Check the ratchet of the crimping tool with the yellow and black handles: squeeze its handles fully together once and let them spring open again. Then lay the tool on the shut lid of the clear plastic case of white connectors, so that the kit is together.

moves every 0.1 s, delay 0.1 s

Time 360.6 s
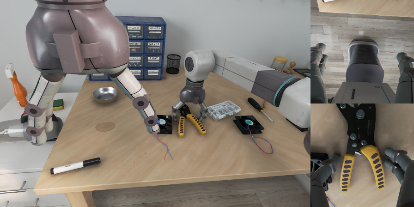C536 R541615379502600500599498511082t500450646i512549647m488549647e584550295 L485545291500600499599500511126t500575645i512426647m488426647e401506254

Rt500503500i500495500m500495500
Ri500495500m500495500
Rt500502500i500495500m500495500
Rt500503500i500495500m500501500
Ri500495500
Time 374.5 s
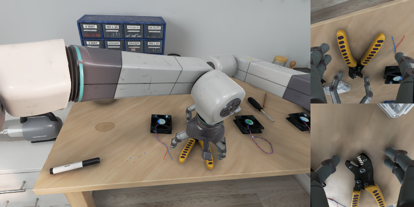C536 R553615370500600500593500464083t500449645i512549647m488550647e602547289 L538603331506597523402501519121t500571645i512432646m488432647e453526276

R495497486502499499500 L465470486
R494497480502498499500e508494496 L459480483
R493497476503498498500 L456486482500500500500
R493497475503498498500 L457491482
R492498474503497499500 L462494484
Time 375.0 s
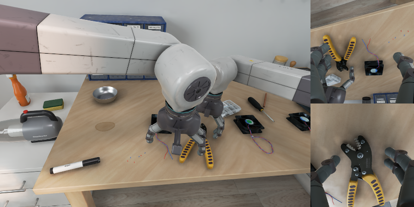C536 R550614360502600504594499467083t500449645i512549647m488550647e608543286 L517590323506597524402502519119t500568645i512432646m488433647e432514271

R493499475502497498500 L470497487
R494500476502498498500 L479498491
R494500480502498499500 L487499494
R495499486 L493499497e497500499
R497499491501499499500
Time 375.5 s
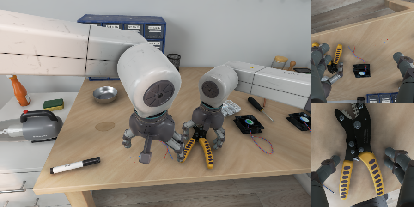C536 R547614349504599509596498471083t500449645i512549647m488550647e615542282 L505590318506597524402502519119t500568645i512432646m488433647e418512267

hold
L500498499
R499498499
hold
Rt500502500i500497500m500497500
R497499497t500505500i500495500m500495500
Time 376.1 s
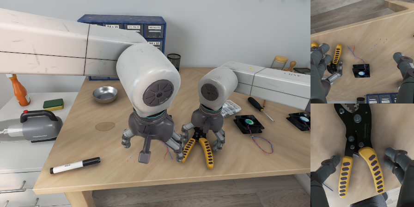C536 R547614347505599510596498471083t500449645i512549647m488550647e615541281 L505590318506597524402501519119t500568645i512432646m488433647e418511266

R495500497
Ri500495500m500495500
R498498498t500502500i500495500m500495500
R499498498i500495500m500495500
Rt500502500i500495500m500501500
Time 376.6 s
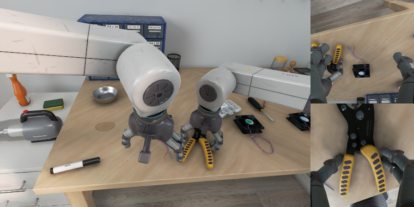C536 R546615347505599510596498471072t500454645i512542647m488544647e615541282 L505590318506597524402501519119t500568645i512432646m488433647e418511266

Rt500503500i500495500m500501500
Rt500505500i500495500
Rt500499500i500495500
Rt500499500i500495500
Rt500505500i500497500m500496500
Rt500516498i500490498m500489499
Rt500525496i500483497m500482498
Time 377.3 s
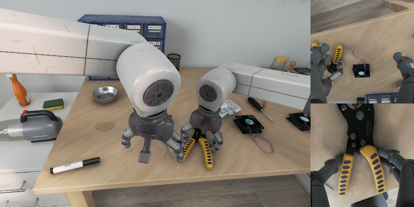C536 R546615347505599510596498471067t500456646i512536647m488543647e615541282 L505590318506597524402501519119t500568645i512432646m488433647e418511266

Rt500526495i500481496m500481498
Rt500527494i500479495m500479497
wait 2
R499493499
R500487500
R502476503
R506469508500502500500
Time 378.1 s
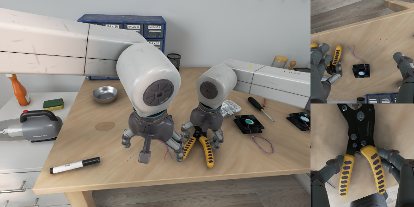C536 R546612347505599510596498471063t500459645i512535647m488542647e615541281 L505590318506597524402501519119t500568645i512432646m488433647e418511266

R514467519500505500500
R522473529500507500500
R527480536500508500500e487496507
R528487539500509500500
R529491540501510500500
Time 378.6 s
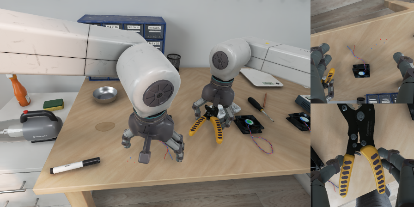C536 R557599362506599508592498461063t500459645i512535646m488542647e613537282 L505590319506597524402501519119t500568645i512432646m488433647e418511266

R528496538501509499500
R529500539501509499500
R529503539501509500500
R525507534501508500500
R521510529501507499500
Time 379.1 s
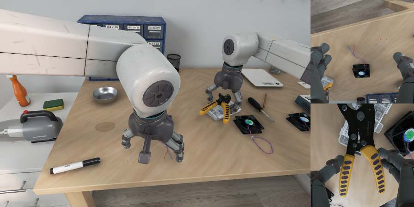C536 R573600384507600507584498445063t500459645i512535646m488542647e601541289 L505590318506597524402501519119t500568645i512432646m488433647e418511266

R514514518501505499500
R508516509501503499500
R504513502
R500508498
R499502497
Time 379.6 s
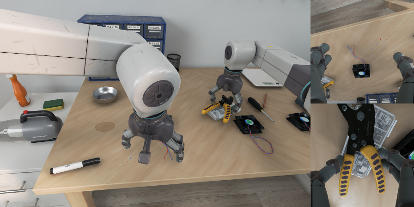C536 R579608392508599507580498440063t500459645i512535646m488542647e589549294 L505590318506597524402501519119t500568645i512432646m488433647e418511266

R499500497
hold
R499498496
hold
hold
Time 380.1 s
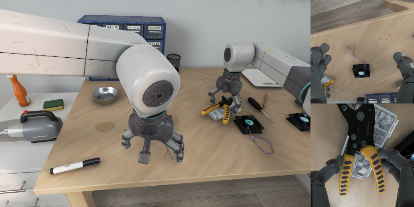C536 R579609392508599507580498440063t500459645i512535646m488542646e589549294 L505590318506597524402501519119t500568645i512432646m488433647e418511266

R499499497t500520497i500484497m500484498
R499500497t500507500i500495500m500495500
Rt500499500i500501500m500501500
Rt500499500i500501500m500501500
Rt500498500i500502500m500502500
R500499497t500498500i500502500m500502500
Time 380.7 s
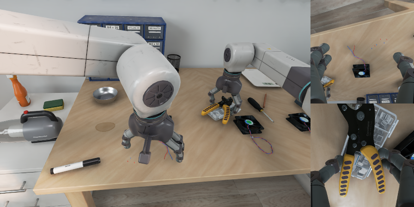C536 R579609393508599507580498440066t500457645i512537647m488544646e588550294 L505590319506597524402501519119t500568645i512432646m488433647e418511267

R500495496t500495500i500507500m500505500
R499488496t500488500i500515500m500510500
R499479496t500486500i500517500m500513500
R499470495t500491500m500508500
R499460492m500503500
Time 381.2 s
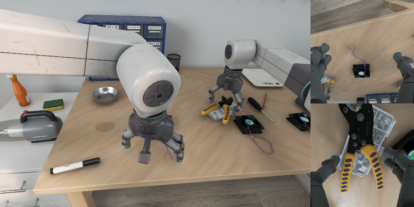C536 R579606392508599507580498440088t500446646i512550647m488553647e589548294 L505590318506597524402501519119t500568645i512432646m488433647e418511266

R499455488
R498460478
R498468470
R499479473
R498489481
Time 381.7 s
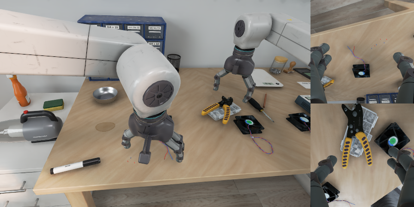C536 R578586384508599508580498440096t500443645i512556647m488556647e599536288 L505590319506597524402501519119t500568645i512432646m488433647e418511266

R498496490
hold
R499498498
hold
hold
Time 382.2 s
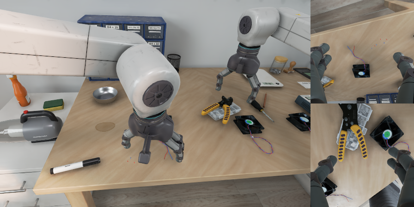C536 R578583380508599507580498440096t500443645i512556647m488556647e604535286 L505590319506597524402501519119t500568645i512432646m488433647e418511266

hold
hold
hold
hold
hold
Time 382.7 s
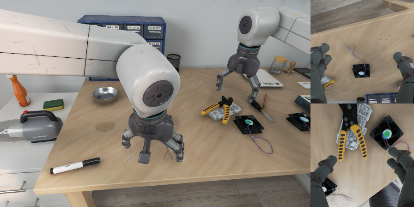C536 R578583380508599507580498440096t500443645i512556647m488556647e604535286 L505590319506597524402501519119t500568645i512432646m488433647e418511266

hold
hold
hold
hold
hold
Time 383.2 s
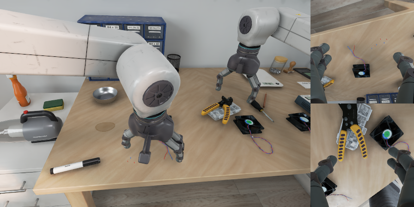C536 R578583380508599507580498440096t500443645i512556647m488556647e604535286 L505590319506597524402501519119t500568645i512432646m488433647e418511266

done
